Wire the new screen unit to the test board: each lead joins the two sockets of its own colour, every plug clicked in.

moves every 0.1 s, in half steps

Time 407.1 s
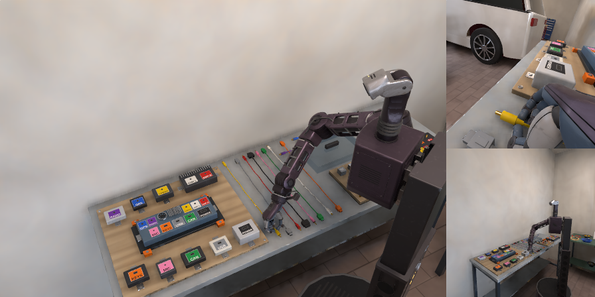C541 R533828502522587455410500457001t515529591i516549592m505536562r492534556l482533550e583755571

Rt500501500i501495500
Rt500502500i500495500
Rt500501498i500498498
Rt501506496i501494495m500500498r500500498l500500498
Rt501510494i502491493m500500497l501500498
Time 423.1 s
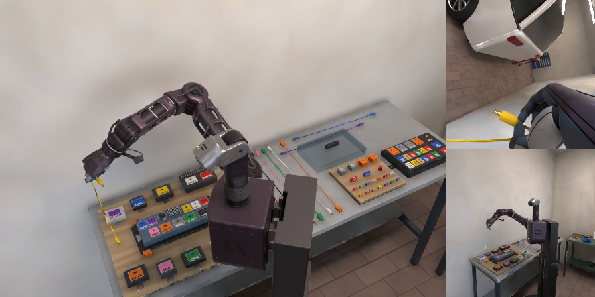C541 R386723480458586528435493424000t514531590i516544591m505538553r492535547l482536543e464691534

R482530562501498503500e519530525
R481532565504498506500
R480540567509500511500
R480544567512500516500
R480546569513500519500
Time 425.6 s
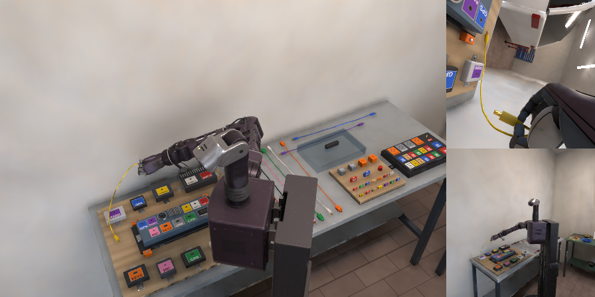C541 R402780549425545548442490419000t514531590i516544591m505538553r492535547l482536543e510738548

R550530520504502506500
R559546525504502506500
R564566529504502506500
R546576521
R520572509
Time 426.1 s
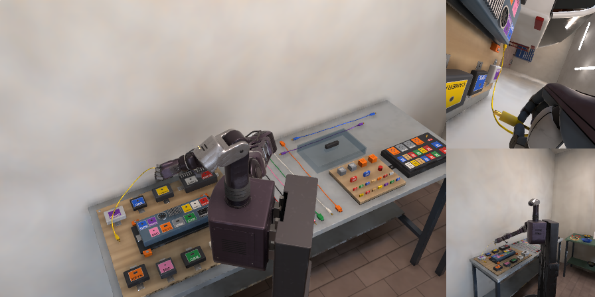C541 R416793555423540550442490419000t514531590i516544591m505538553r492535547l482536543e522750542

R501546498
hold
hold
hold
hold
R496518501
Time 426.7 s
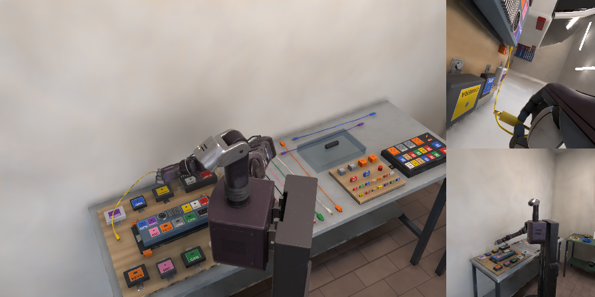C541 R416798555423540550442490419000t514531590i516544591m505538553r492535547l482536543e522755540

R493536502
R491546503e481538481
R493542502e483534482
R496528501e489522488
Re495508496
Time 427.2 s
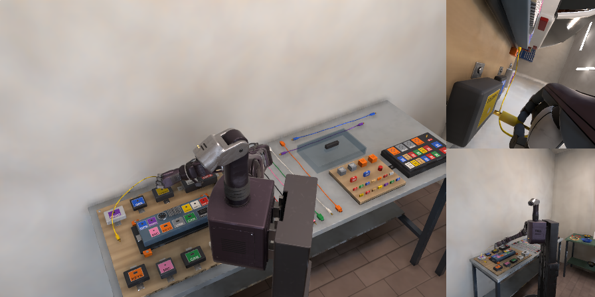C541 R414806556423540550442490419000t514531590i516544591m505538553r492535547l482536543e519762537

hold
hold
hold
R498502499
R498506499
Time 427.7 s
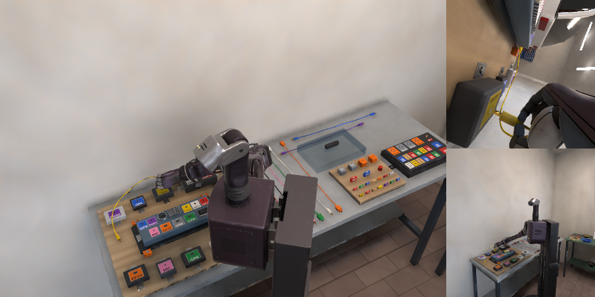C541 R414807556423540550442490419000t514531590i516544591m505538553r492535547l482536543e518762537

R499510497
R501512496
R504510495
R506508494
hold
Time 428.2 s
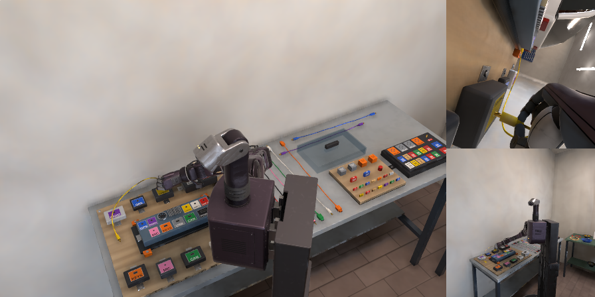C541 R415808555423540550442490419000t513531590i516545591m505538553r492535547l482536543e518763536

hold
hold
R503514499500500500500
R503520499499500502500
R501526498
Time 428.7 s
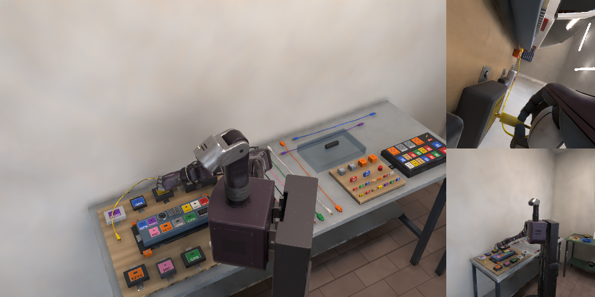C541 R415809555423539550442489419000t513531590i516545591m505538553r492535547l482536543e518764535

R503530499
R500524500501500498500
hold
R502516501
hold
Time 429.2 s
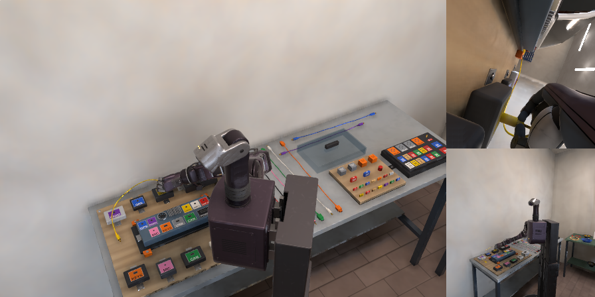C541 R415810555422539550442489419000t513531590i516545591m505538553r492535547l482536543e518766534

hold
R501508498t503510495i502491495r499501501l500499501
R501500498t503504498i501497498m500499504r500499501
R501498498t502498500i499505500m500499508r500499505l501497504
Rt502495501i499507501m500500506r500499507l501498506
Rt501495501i499507501m500500503r500499506
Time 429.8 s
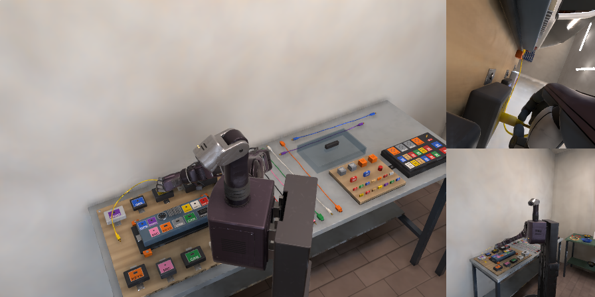C541 R415810555423539550442489419001t514529590i515549591m505536559r492534552l482533547e518765535

Rm500500502
Rt500499500i500501500m500500502r500500502l500500501
Rm500500502l500500501
hold
R509496492
R523486482
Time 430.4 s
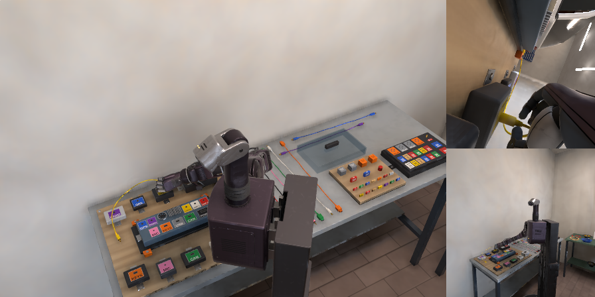C541 R415810555423539550442489419006t515526590i515553592m505536562r492534556l482533550e519765534

R532472479
R531458481
R521438486
R511418493
R501410496
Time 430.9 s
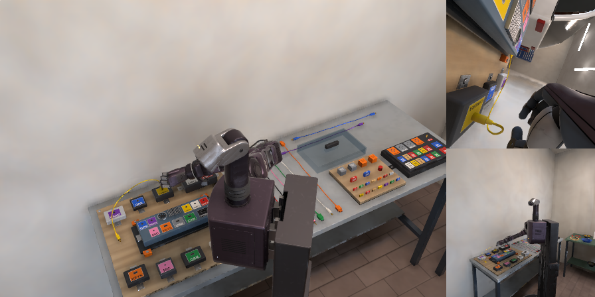C541 R421797551423539550442489419006t515526590i515553592m505536562r492534556l482533550e528755537

R499420497
R497444497
R499472497
hold
hold
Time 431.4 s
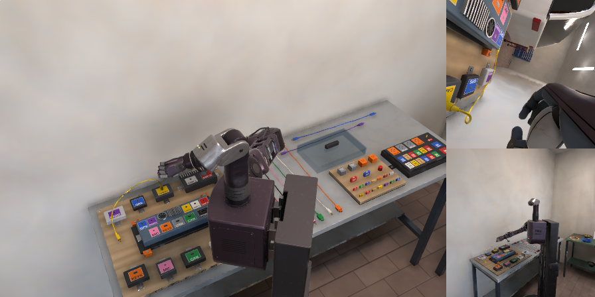C541 R421785551423539550442489419006t515526590i515553592m505536562r492534556l482533550e530746541

hold
R489502488493502496500t500498500i500502500
R480502477483504488500
R471502466475506481500
R469502460474506477500
R471502461474506477500
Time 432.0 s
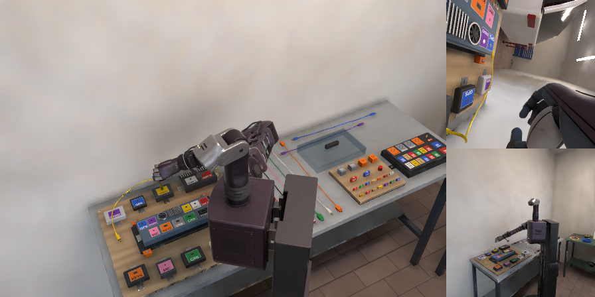C541 R418786547428552546439485422008t515525590i515555592m505537562r492534556l482533550e523740545

R473500466477506480500
R476500471480506485500
R479500474482506486500
R480502477482506486500
R480502477482506486500
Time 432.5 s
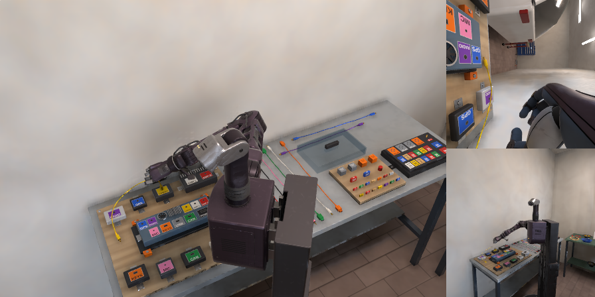C541 R411787539441571538431480430009t515524590i515555592m505537562r492534556l482533550e512732549

R477502474478506483500
R471502466473506479500e464514501
R465502459470506476500e456522499
R464504455468506475500e453524497
R464504457468508475500
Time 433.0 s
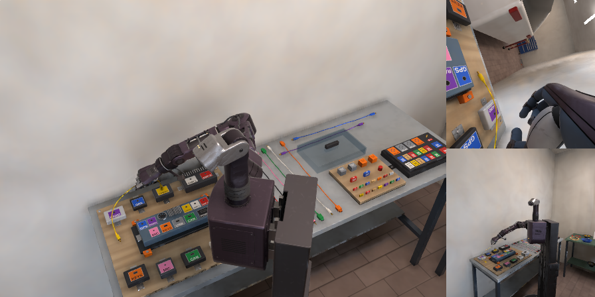C541 R405788531457587523424479439009t515524590i515555592m505537562r492534556l482533550e502735549

R465504457468508475500
R465504459468510475500
R465504459470510476500
R464504461470508476500
R464504461468508475500
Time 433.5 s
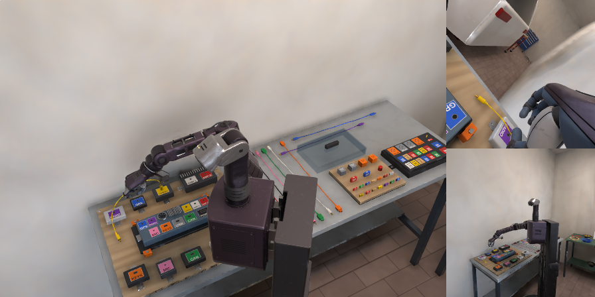C541 R397790520477597501415481450009t515524590i515555592m505537562r492534556l482533550e489741547

R464506461468508475500
R465506459470510476500
R465506459470510476500
R465508459470510476500
R464510461470508476500
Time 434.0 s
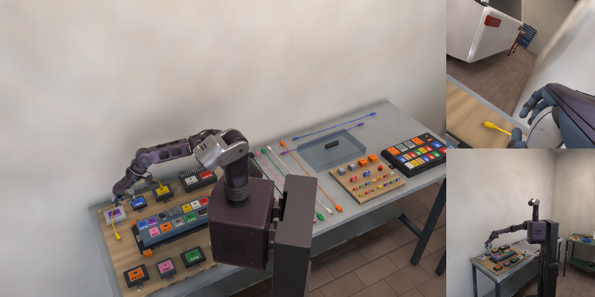C541 R389791510497597475409488462009t515524590i515555592m505537562r492534556l482533550e476747542

R466510462468508475500
R467516460468508475500
R467528460470510476500
R469552465475508479500
R477584474480506485500
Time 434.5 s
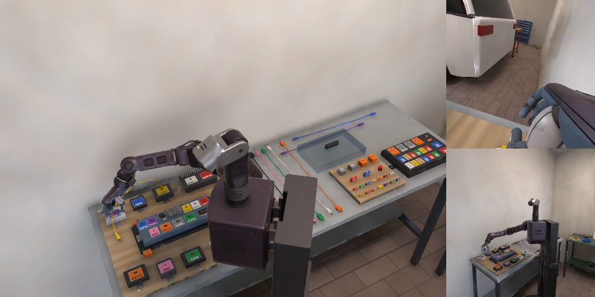C541 R381797501514586451405498470009t515524590i515555592m505537562r492534556l482533550e462752532

R488596484488504492500
R496590492
R501562498
R501532498
R501510498
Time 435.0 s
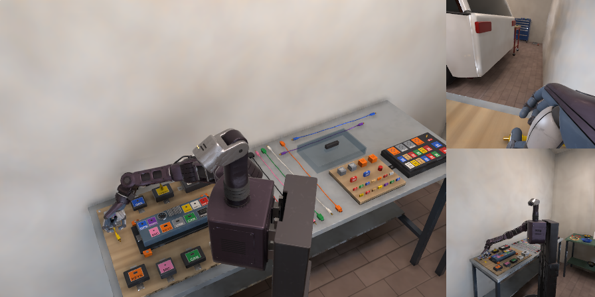C541 R380814498516583446404500471009t515524590i515555592m505537562r492534556l482533550e457761523

hold
hold
R500474500
R500448500e510472528
R500426500
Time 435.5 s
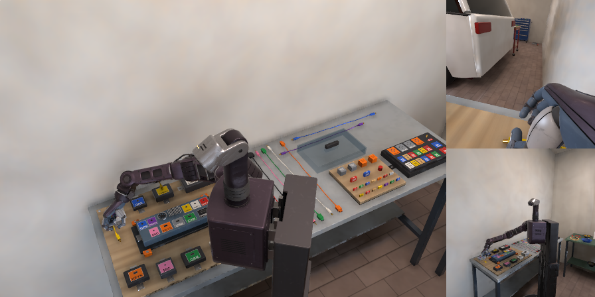C541 R380810498516583446404500472009t515524590i515555592m505537562r492534556l482533550e458759525

R503420499
R501416498
R501416498
R501426498
R501440498
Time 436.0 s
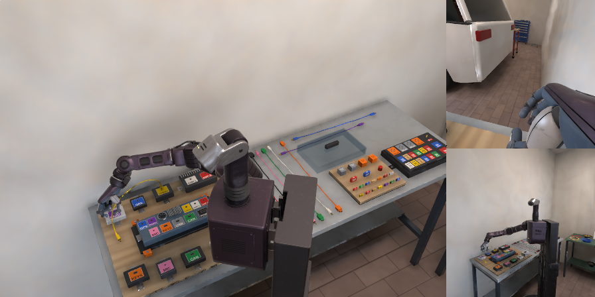C541 R380790499516583447404500472009t515524590i515555592m505537562r492534556l482533550e461750532

R501464496
R501484498
hold
hold
hold
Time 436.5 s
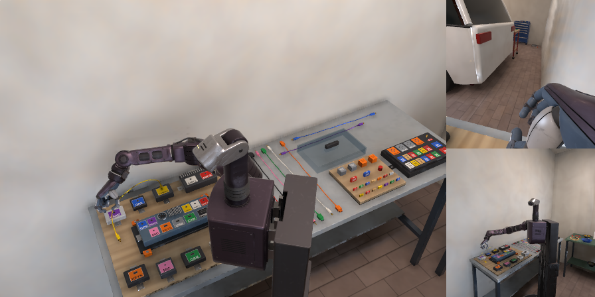C541 R380785499516583446404500472009t515524590i515555592m505537562r492534556l482533550e461748533

B500500504
B500502517
B500505534
B500508549
B500509560
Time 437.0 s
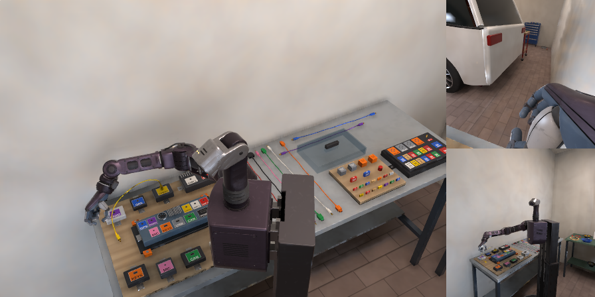C541 R374785485520583448407500463009t515524590i515555592m505537562r492534556l482533550e451748527

B501510565
B501509563
B500508555
B500506543
B500504527
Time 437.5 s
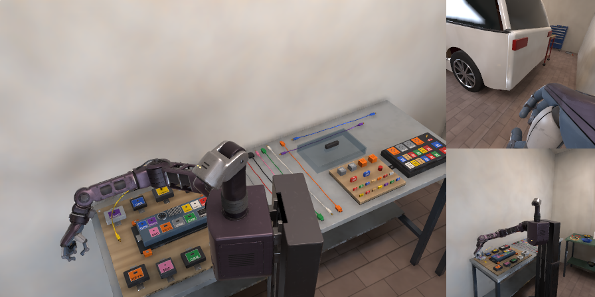C541 R364785448532583454418500443009t515524590i515555592m505537562r492534556l482533550e431748508

hold
hold
hold
hold
hold
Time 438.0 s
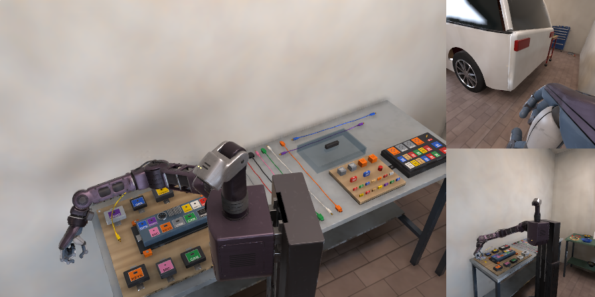C541 R364785448532583454418500443009t515524590i515555592m505537562r492534556l482533550e429748506

R501500498
hold
R501498498e499508504
Re498514506
Re498518508
Re498520506
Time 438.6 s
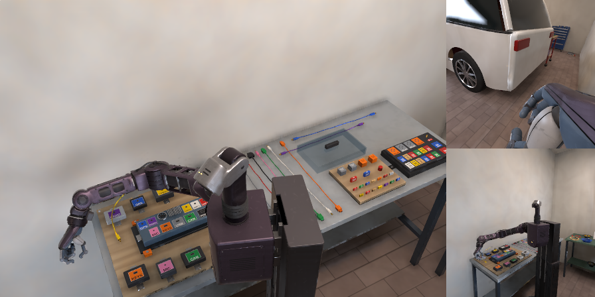C541 R363785447532583454418500443009t515524590i515555592m505537562r492534556l482533550e429750507

Re498522506
Re498524506
Re496524505
R503500499e496522505
Re497520503
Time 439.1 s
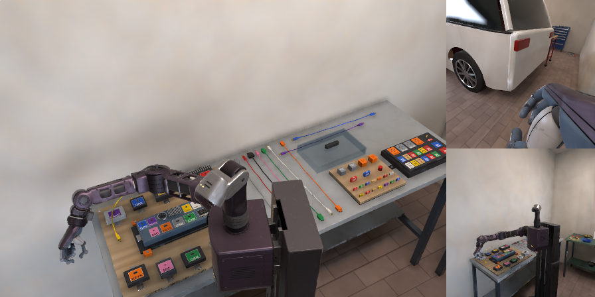C541 R364785448532583454418500443009t515524590i515555592m505537562r492534556l482533550e428756508

R503502499e497516501
R501502498e497510501
hold
hold
hold
hold
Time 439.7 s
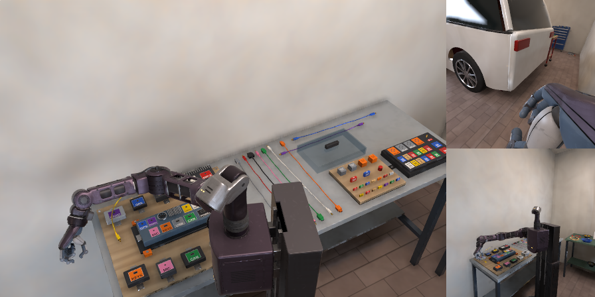C541 R364785448532583454418500443009t515524590i515555592m505537562r492534556l482533550e428758509

hold
Re500482506
Re497466510
Re496454511
Re498446512
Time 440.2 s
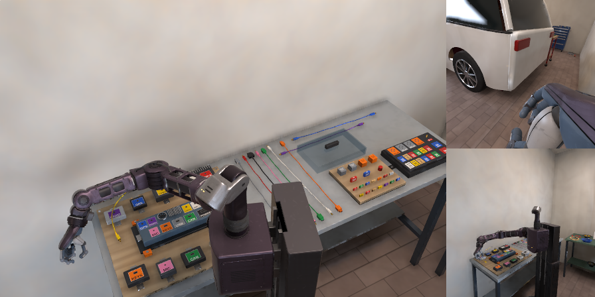C541 R364785447532583454418500443009t515524590i515555592m505537562r492534556l482533550e428753510

Re494446506
Re498450506
Re497452501
Re494452498
hold
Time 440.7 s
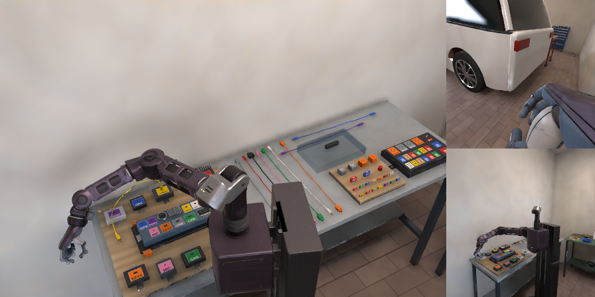C541 R364785447532583454418500443009t515524590i515555592m505537562r492534556l482533550e427740511

hold
hold
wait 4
R505514523502498501500
R509528549
R513540576502498501500
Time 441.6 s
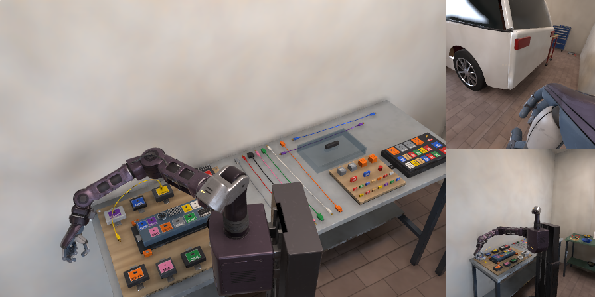C541 R364788452532583455419500442009t515524590i515555592m505537562r492534556l482533550e428740512

R514546587504496501500
R517550592503496503500
R517552592503496503500e524520523
R516552593504496501500
R516552593504496501500
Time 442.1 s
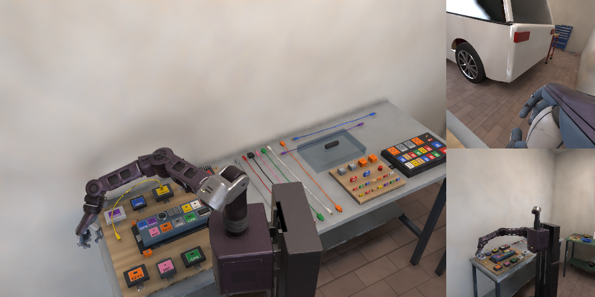C541 R368799474532585458420500440009t515524590i515555592m505537562r492534556l482533550e434746518

R517552592504496501500
R517552592504496501500
R517550592504496501500
R515548589504496501500
R513542576504496501500
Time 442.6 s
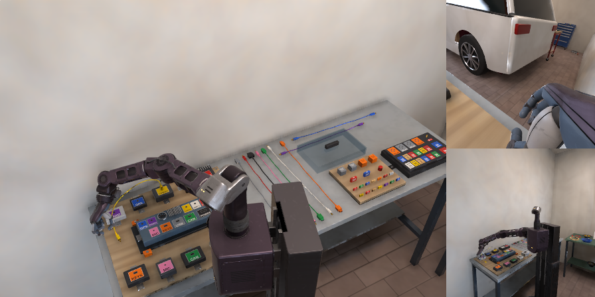C541 R372812497532586461422500437009t515524590i515555592m505537562r492534556l482533550e436754518

R511534558502496501500
R507520532
hold
R500500500502500501500
hold
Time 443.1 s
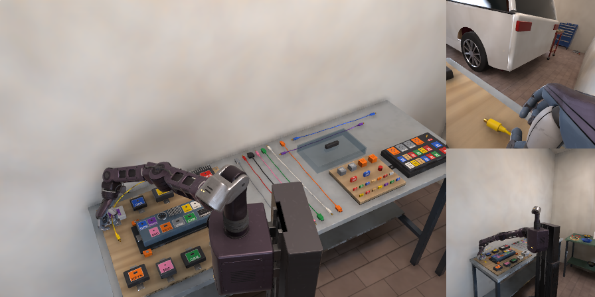C541 R373816505532586462423500436009t515524590i515555592m505537562r492534556l482533550e432758513

R501500498
hold
hold
R506504496505506504500
R511510493510512507500
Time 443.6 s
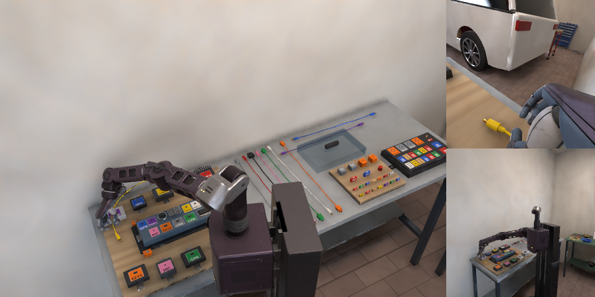C541 R373817505531587463423500437009t515524590i515555592m505537562r492534556l482533550e434758515

R518514491515518511500
R519514487517518514500
R516520484513516511500
R514526483510510507500
R511530487505506504500
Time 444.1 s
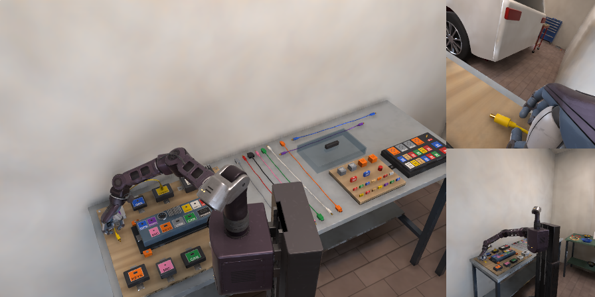C541 R377821503519593470415501447009t515524590i515555592m505537562r492534556l482533550e446754527

R507526490
R504516493
hold
hold
hold
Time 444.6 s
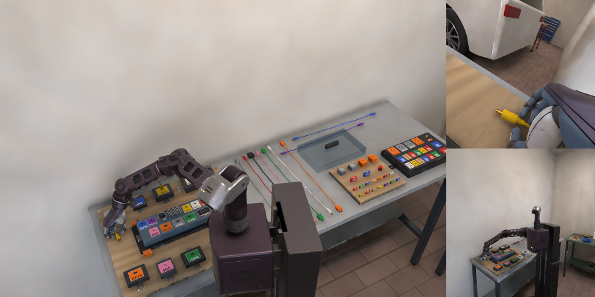C541 R378825502518594470415500448009t515524590i515555592m505537562r492534556l482533550e447755527

R501502498
hold
R499502497
hold
hold
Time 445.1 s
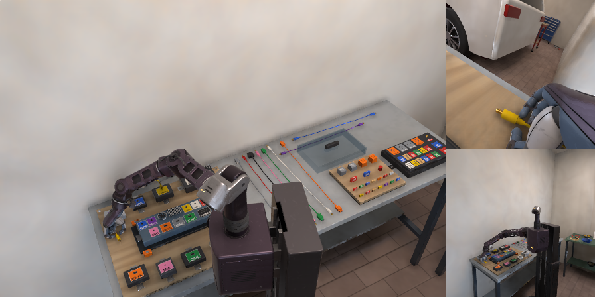C541 R377825502518594470415500448009t515524590i515555592m505537562r492534556l482533550e447755526

hold
Rt500501500i500499500
Rt500505500i500495500
hold
Ri501495500
Ri501495500
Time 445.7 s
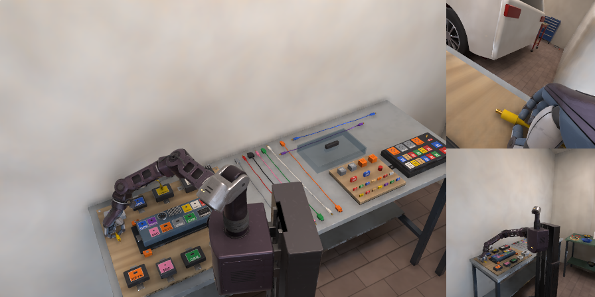C541 R377825502518594470415500448002t515529590i515550592m505537562r492534556l482533550e447755526

Ri501495500
Rt500502500i500495500
Rt500500499i500499499
Rt501505497i501495496m500500499r500500499l500500499
Rt501509495i502491494m500500497r500500497l501500498
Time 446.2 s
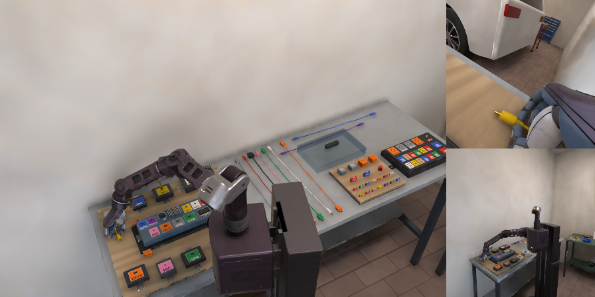C541 R377825502518594470415500448000t515529590i516546591m505537562r492534555l482533550e447755526

Rt501512494i502488493
Rm500500497l501500498
Rm500500497r500500498l501500498
Rr500500498
Rm500500497r500500498l500500498
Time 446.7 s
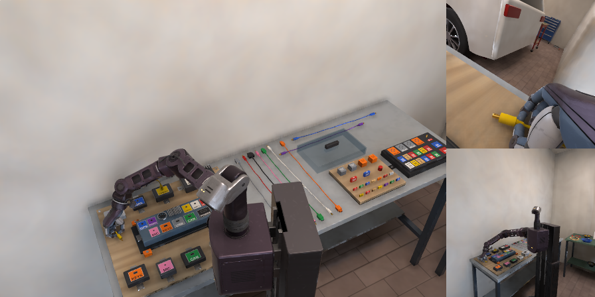C541 R377825502518594470415500448000t514531589i516544591m505537557r492534552l483533547e447755526

hold
R501494498m500500498r500500498l500500498
R503472499
R503444499m500501498r500500498l500501498
R501422498
